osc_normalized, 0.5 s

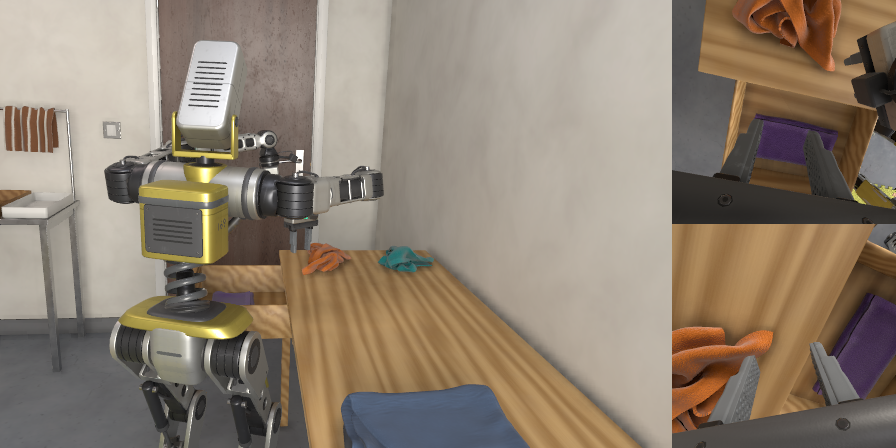R 477 -129 873, 0 0 -100, -82 58 0, 50. L 555 -14 1012, 6 -16 -99, -94 -34 -1, 40. Base. Camera -1096 -537 1363, 95 18 -24, 19 -98 5

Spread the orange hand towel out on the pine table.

[0.062, -0.021, -0.083, -0.044, -0.045, -0.294, 0.24, 0.000, 0.000, 0.000, 0.000, 0.000, 0.000, 0.27, 0.000, 0.000, 0.000]
